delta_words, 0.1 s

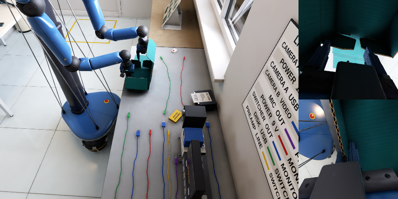R -139 962 1058, 3 98 21, 99 -1 -10, 7. L -25 892 1173, 7 100 -1, -99 7 9, 78. Base. Camera 1720, 1 75 66, 100 -1 0

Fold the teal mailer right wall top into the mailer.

R left 1 down 6 tipleft 1 close 7 L left 23 down 7 away 3 tipleft 4 close 22 B500500500
